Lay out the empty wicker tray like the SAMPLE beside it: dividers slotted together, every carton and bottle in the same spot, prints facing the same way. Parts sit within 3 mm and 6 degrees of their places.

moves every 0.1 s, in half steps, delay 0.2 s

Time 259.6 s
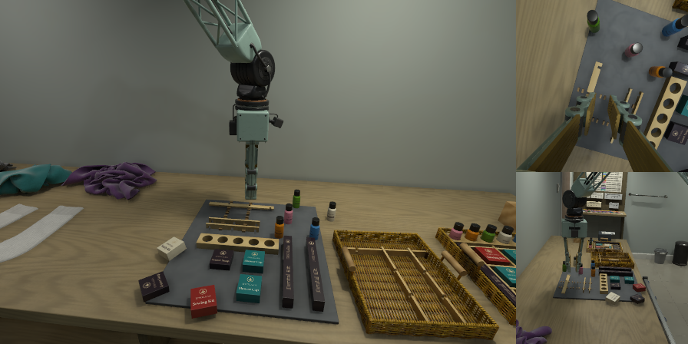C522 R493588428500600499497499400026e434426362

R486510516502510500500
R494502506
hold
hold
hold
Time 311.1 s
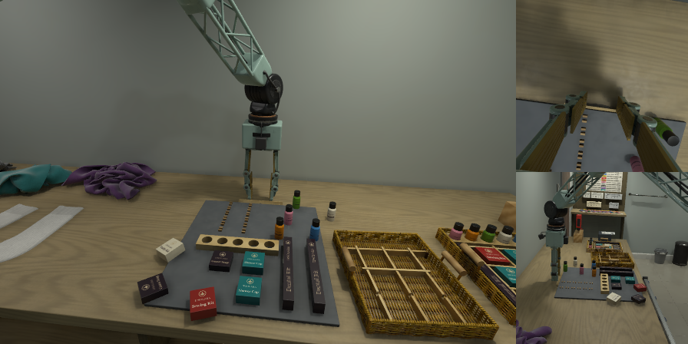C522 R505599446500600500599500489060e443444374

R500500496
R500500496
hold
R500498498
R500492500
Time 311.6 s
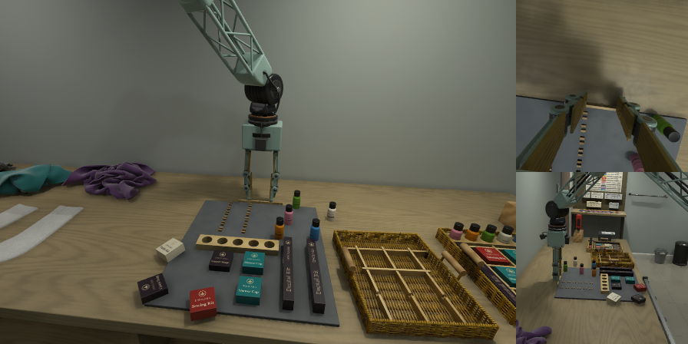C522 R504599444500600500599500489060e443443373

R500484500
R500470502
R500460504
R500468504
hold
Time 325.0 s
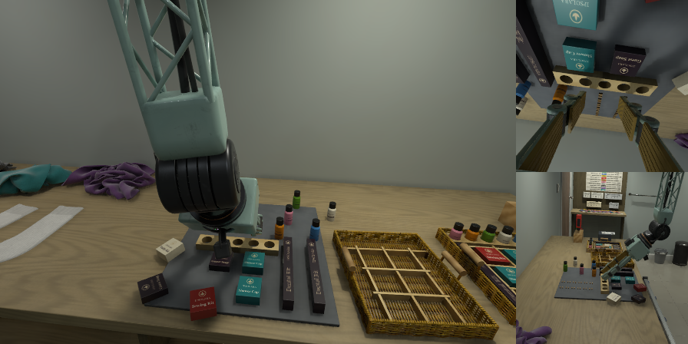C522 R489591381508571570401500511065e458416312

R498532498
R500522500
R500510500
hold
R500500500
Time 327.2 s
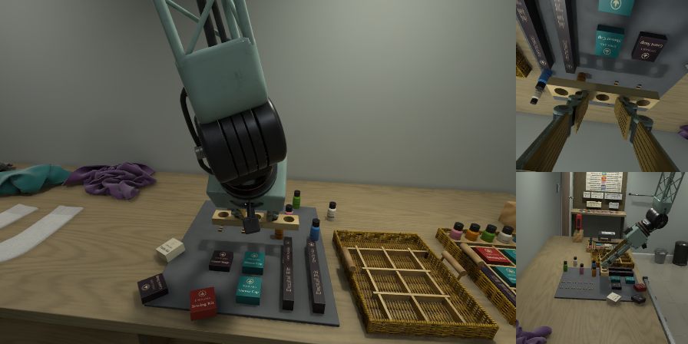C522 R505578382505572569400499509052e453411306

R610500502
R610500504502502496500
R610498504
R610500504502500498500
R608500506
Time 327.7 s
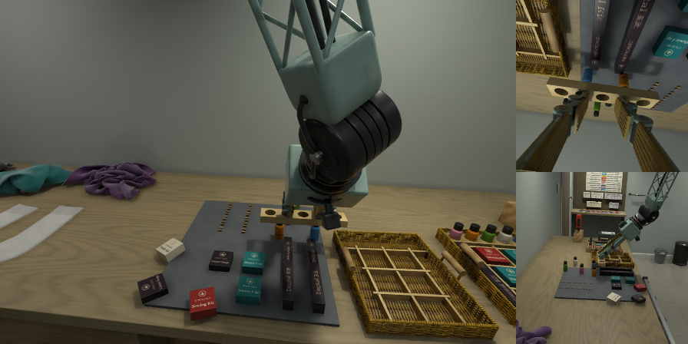C522 R537578383503572569400499506052e465421304

R610500506504502496500
R608500504
R608506504504502496500
R606516506
R594536507504502496500
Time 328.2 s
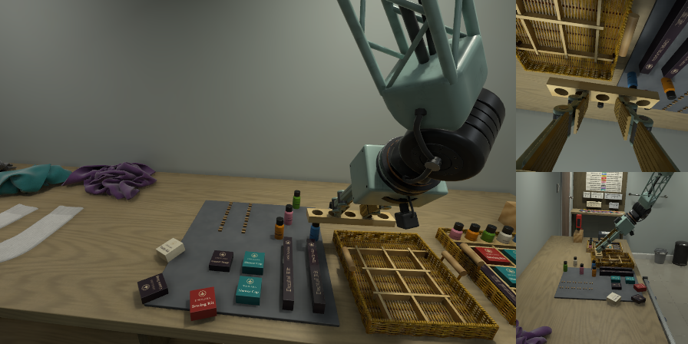C522 R563578383502572569400498504052e479436304

R576552505
R548550503
R520536502
R504518502
hold
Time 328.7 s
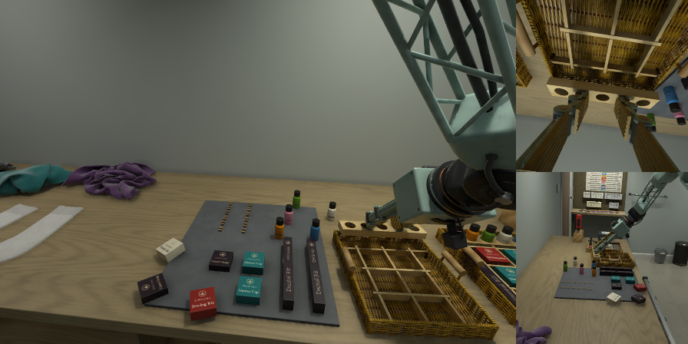C522 R581589384502571571400499504052e491452304

hold
hold
hold
R498504500500498500500
R498506498
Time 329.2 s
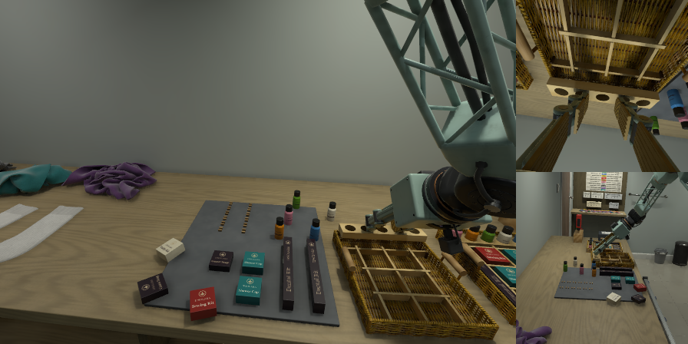C522 R580590384504571571400500505052e491452304

R498508498
R498510500
R500512502
R500512502
R500510500
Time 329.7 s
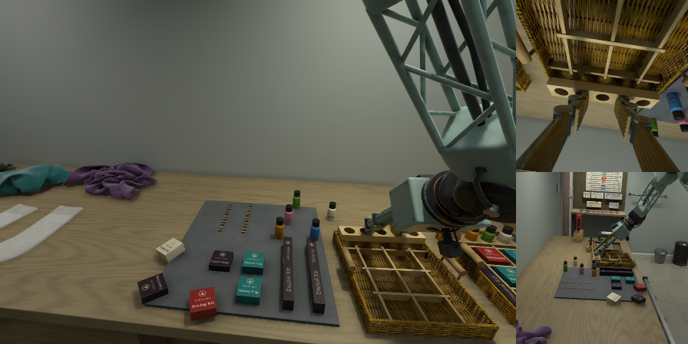C522 R580592384503571571400500505052e492453304

R500512502
R500512500
R500512500
R500510500
R500510500
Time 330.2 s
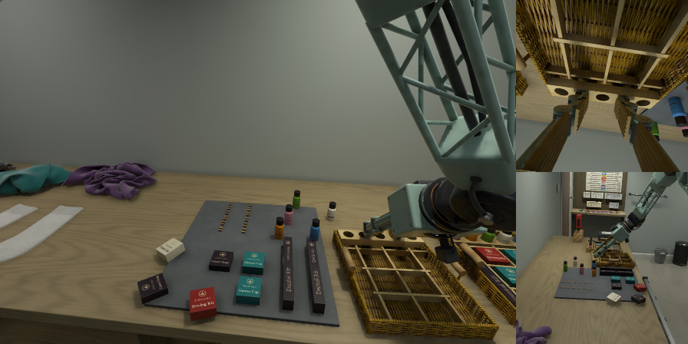C522 R580595384503571571400500505052e493455305

R500510500
R500510498
R500508500
R500506500500500500511
hold
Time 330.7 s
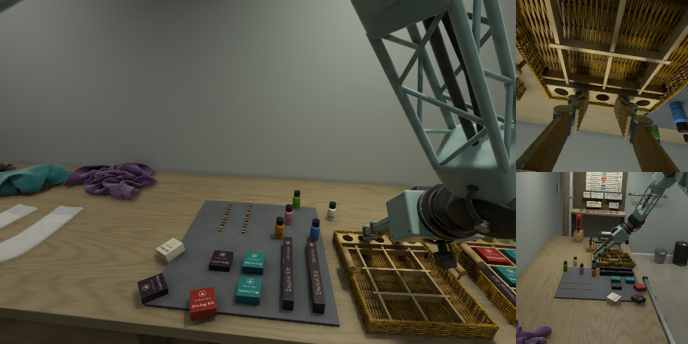C522 R580598384503571571400500505052e494457305

hold
hold
hold
hold
R498484500
R492464498498500500500
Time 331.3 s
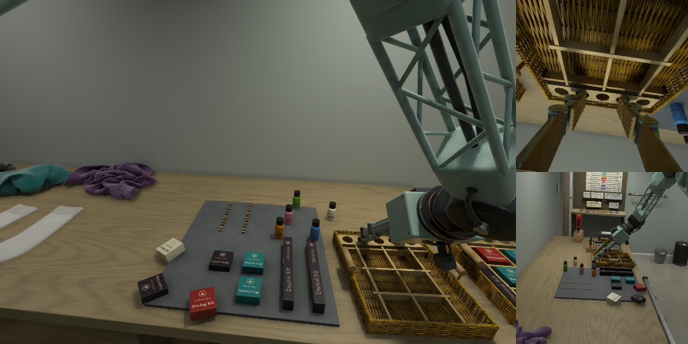C522 R580598384503571571400500504063e494457305

R472440492492500500497
R448434489484502500500
R420450483476502500500
R400476479470500502500
R390494478466500505500
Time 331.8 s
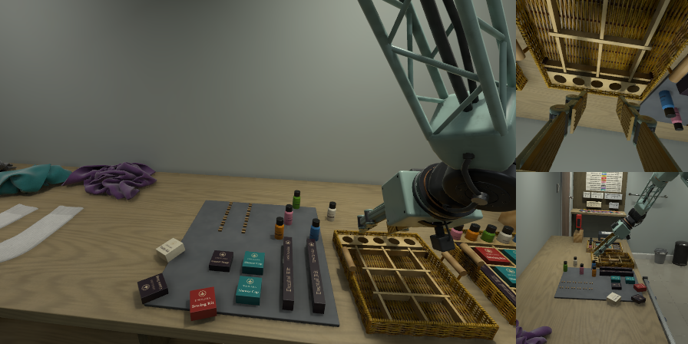C522 R572586383505575566400501506060e482440306

R388500478464500505500
R388500478464500507500
R388502478464500507500
R388504476464500507500
R388508478464500507500
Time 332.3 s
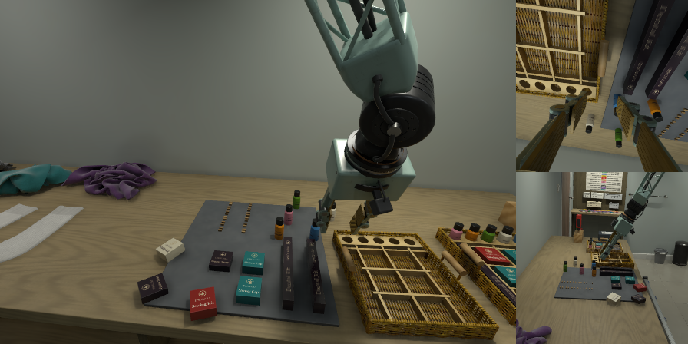C522 R541585376505591541400502508060e462420313

R390514478462502507500
R390518478462502507500
R392520478464500507500
R400520477468500506500
R422516483474500506500
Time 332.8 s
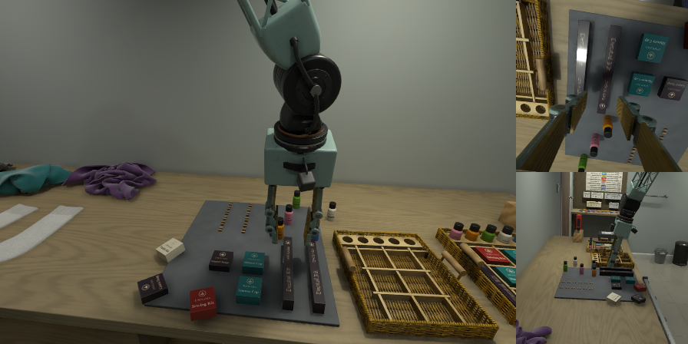C522 R511588369503599514401502510060e446411322

R450510489480500506500
R476504494
R492504498494500504500
hold
hold
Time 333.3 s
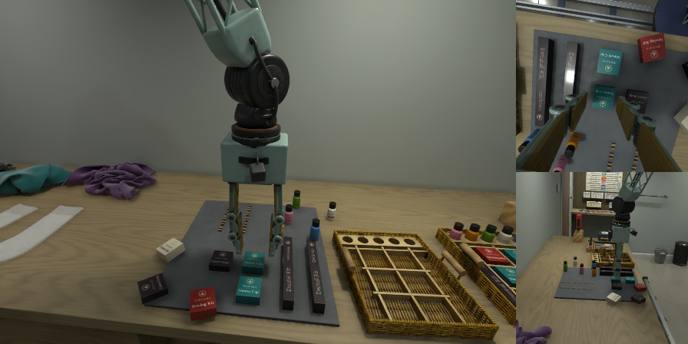C522 R499590367501600501401501510060e441410328

R496514500
R496528500
R496534500
R498530500
R500520500
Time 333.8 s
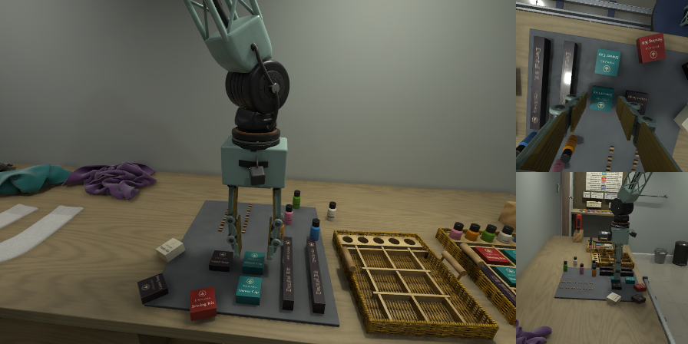C522 R499595367500600500401500510060e444413330

R500512500
hold
R500502500
hold
R500500500500502500480
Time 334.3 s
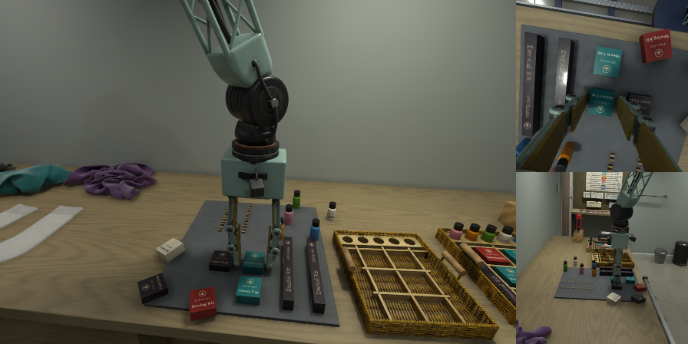C522 R499598367500600500401500510060e445414331

R500500500
R500500500500500500500
hold
hold
hold
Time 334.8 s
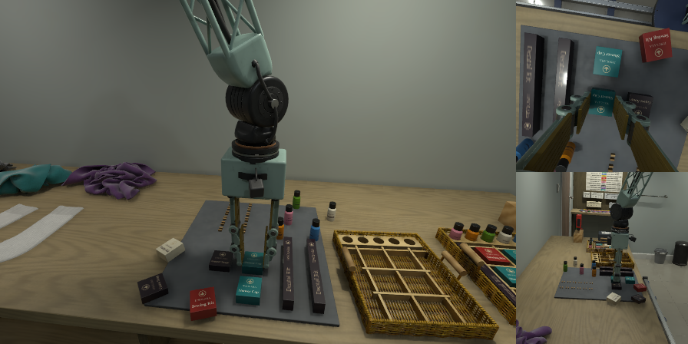C522 R499598367500600500401500511045e445414331

R500500500500500500493
R500500500500500500504
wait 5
R502484500
R506466500
R522438500
R546424501
R572430503500498502500
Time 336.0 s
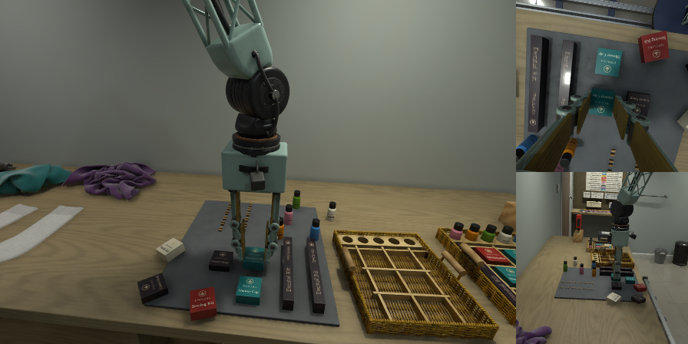C522 R501591367501600500401501511045e442411328

R592452505
R606476502498498500500
R610492502
R612504502500498496500
R612504502
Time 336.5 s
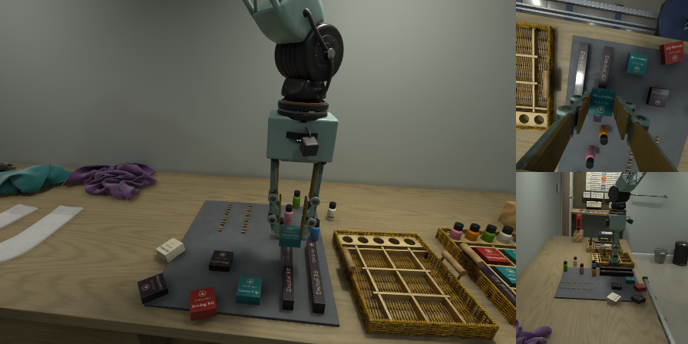C522 R524579367498600499400498509045e450415325

R612502502502498496500
R612502502
R612504504500498496500
R612506504500498494500
R610518502502498494500
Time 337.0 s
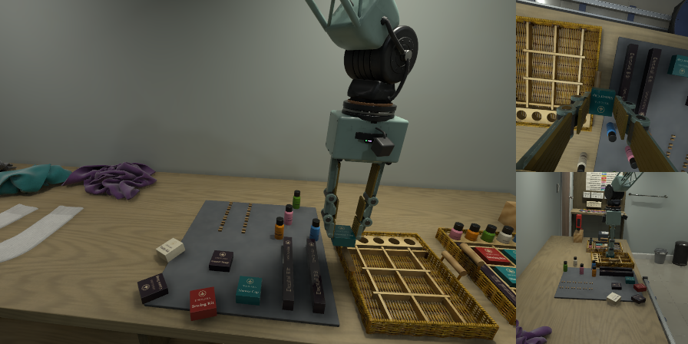C522 R557579368497600499400497507045e467430326

R606530502502498494500
R602546502
R594554503500498494500
R574548503
R548534503
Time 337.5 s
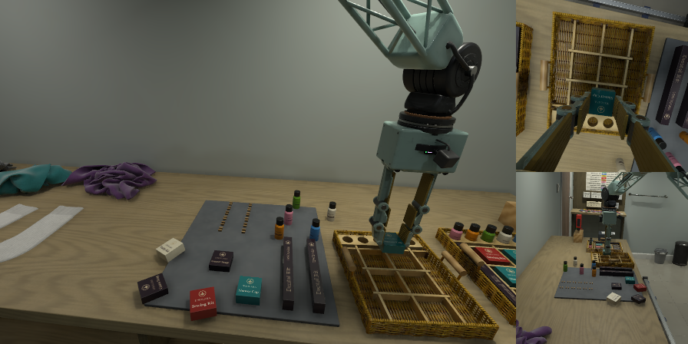C522 R581587369498600499400498506045e484453327

R524516502502500494500
R508508500
hold
hold
R500508500
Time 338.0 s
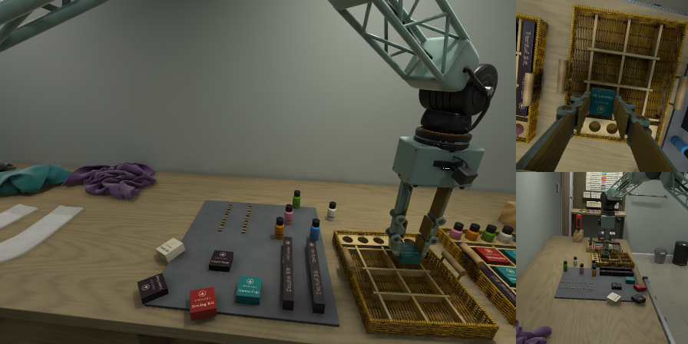C522 R587592369500600500400500505045e488459328

R502518500
R502524502
R500522502
R500514500
R500510500
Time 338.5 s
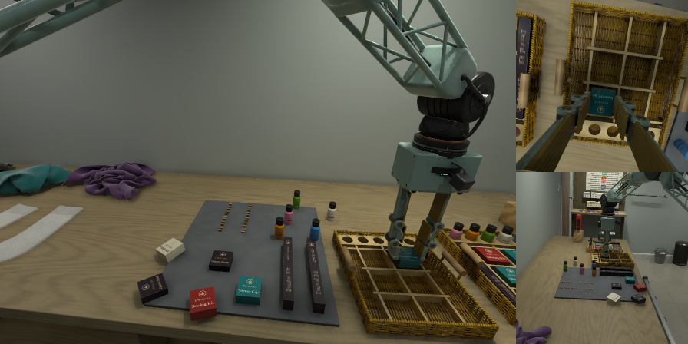C522 R588596369500600500400500505045e489461328

hold
R500504500500500500510
R500500498500500500507
hold
R500500500
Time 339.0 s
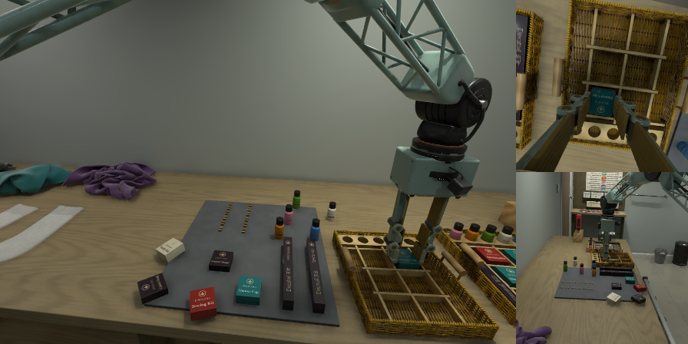C522 R588597369500600500400500505050e489462328

hold
hold
hold
hold
hold
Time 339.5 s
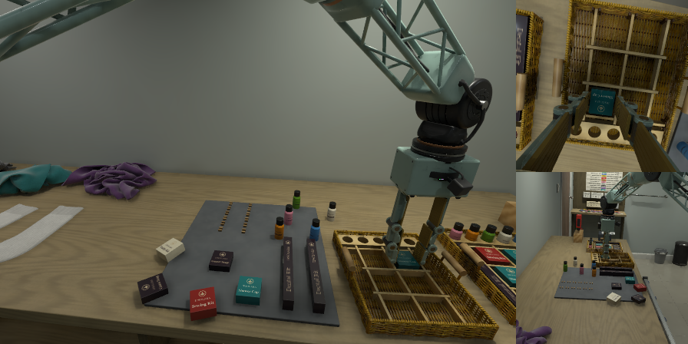C522 R588597369500600500400500505052e489462328

hold
R496484500500498500500
R490464500500496500509
R466440503498484502500
R440432505498470504500
R412448507496456506500
R396472508494448506500
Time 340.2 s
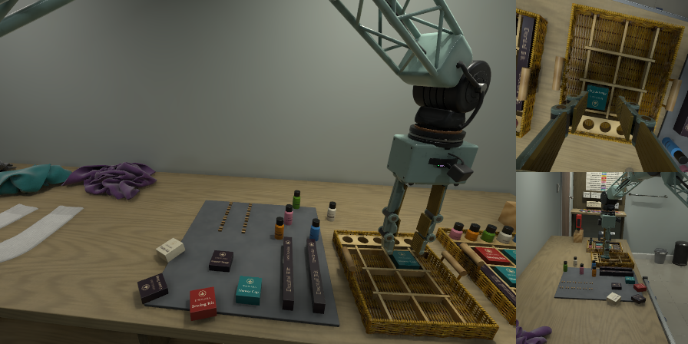C522 R579585370500600499401500490061e483452328

R388494512492446508500
R386496508490444508500
R386498510490444508500
R386498510490444508500
R386500510490444506500
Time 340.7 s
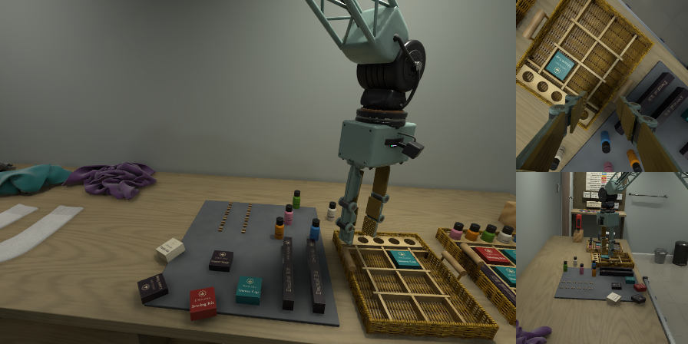C522 R549583372499600492418494442061e467433331

R386500510490444506500
R386500508490444506500
R388500508490444504500
R388500510490444504500
R386498510490446502500
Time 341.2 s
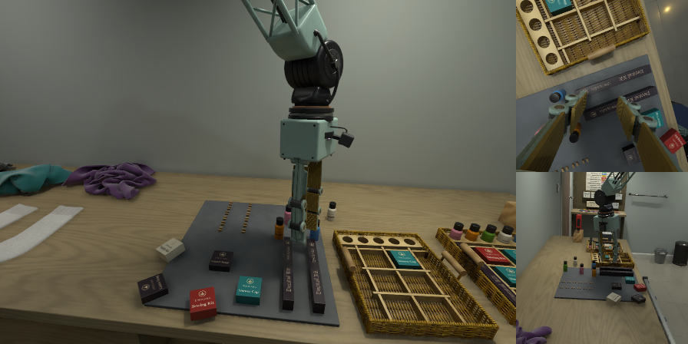C522 R522584374503599485454488412061e448419337

R388500510492446502500
R386498510492444500500
R388498510494444502500
R386500510496446504500
R388500508498446504500
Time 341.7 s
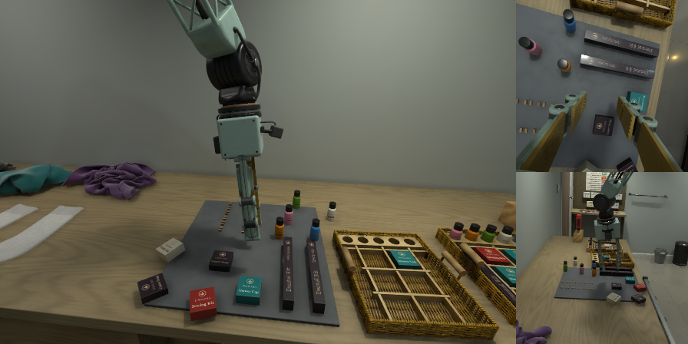C522 R489583376515597483509482402061e427408340

R388500510500446504500
R388500510500446504500
R390504510500446504500
R392518508500448506500
R402532505498452506500
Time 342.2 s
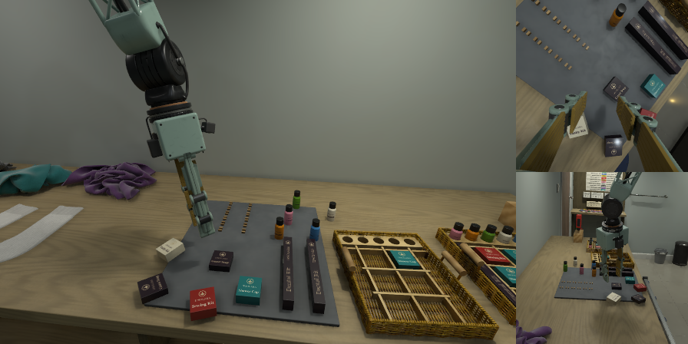C522 R462583379522597491552481417061e408399340

R428538507500464506500
R454534505500478506500
R480522500
hold
hold
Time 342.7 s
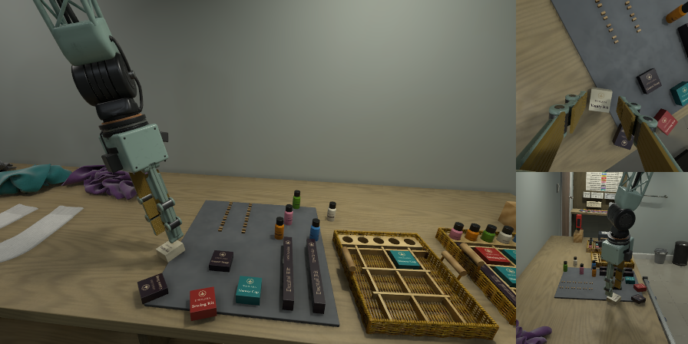C522 R445591380523597497574481435061e402399345

hold
hold
hold
hold
R502502500
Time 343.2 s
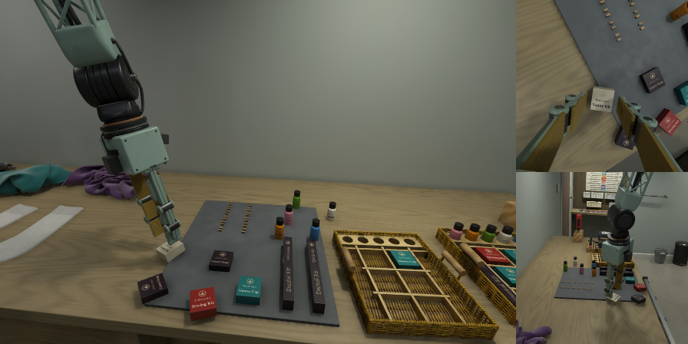C522 R445591380521598497573482434061e403399344

hold
hold
hold
R502512496502500500500
R502526492502502500500
R504532492502502500500
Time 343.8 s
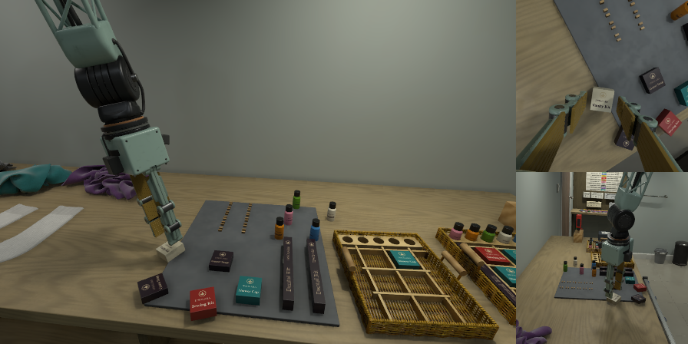C522 R445591380521598497573482434061e404400345

R506528498
R506520500
R502512502
R500502500
hold
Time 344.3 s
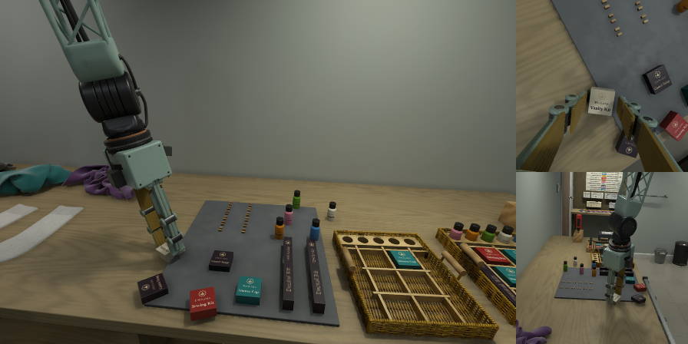C522 R446599378521598498573483434061e408404349

hold
R500500500500500500479
hold
hold
hold
hold
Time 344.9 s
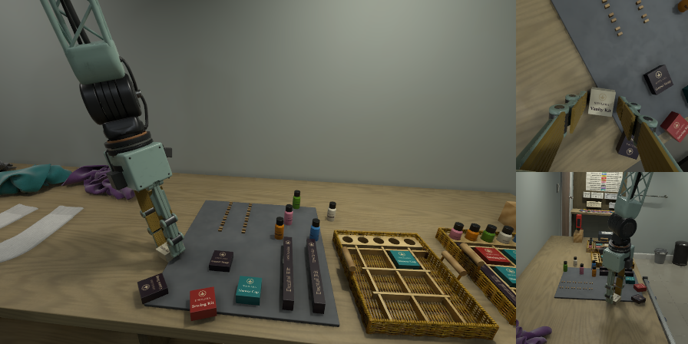C522 R446599378521598498573483434058e408404349

hold
hold
R500500500500500500493
R500500500500500500504
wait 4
R500484500
R502464500
R514440496500498500500
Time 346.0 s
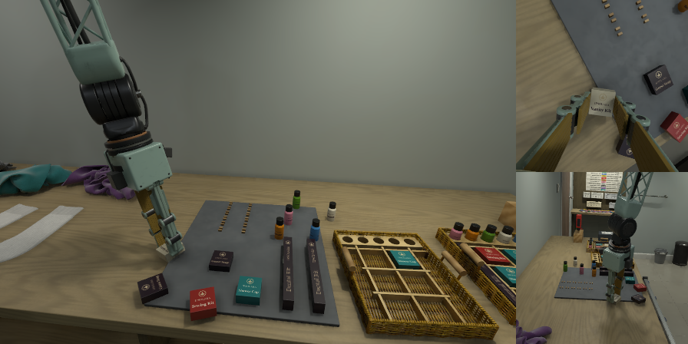C522 R446599378521598498573483434045e407403348

R532426494500496500500
R556428487500492500500
R580446485498490500500
R600470483498488500500
R606488480498486498500
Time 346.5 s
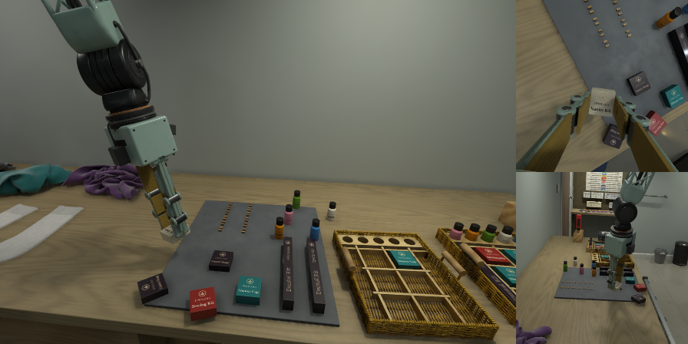C522 R458581376521598500577484438045e405394333

R610498478500486496500
R610500478500486496500
R610500476500486494500
R608500476500486494500
R608500478498486496500
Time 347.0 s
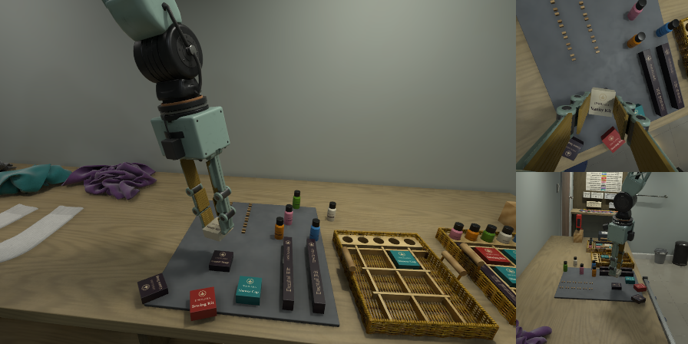C522 R483579372519598502584485448045e420398327

R610500478498486500500
R610502478498486502500
R610500476498486502500
R608502478498486502500
R608504478498486502500
